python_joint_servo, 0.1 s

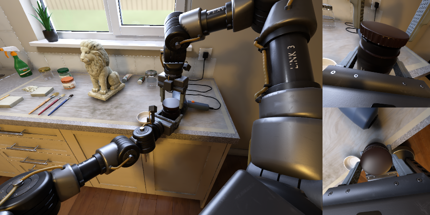R joints -35 139 31 107 -63 32 -147, 486 -406 133, 0 0 -100, -94 -33 0, 79. L joints 71 -22 -99 66 6 -20 -103, 488 -411 64, 34 -93 -14, -94 -34 0, 81. Torso joints 676. Camera 118 -55 477, 63 -50 -59, -62 -78 0
right.servo_j([-0.611, 2.429, 0.545, 1.863, -1.102, 0.559, -2.561])
right.gripper.move(0.079)
left.servo_j([1.244, -0.388, -1.729, 1.152, 0.102, -0.347, -1.798])
left.gripper.move(0.081)
torso.move(0.676)

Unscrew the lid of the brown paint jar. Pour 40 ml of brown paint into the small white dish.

right.servo_j([-0.580, 2.446, 0.558, 1.832, -1.150, 0.610, -2.656])
right.gripper.move(0.069)
left.servo_j([1.246, -0.390, -1.729, 1.150, 0.100, -0.347, -1.798])
left.gripper.move(0.071)
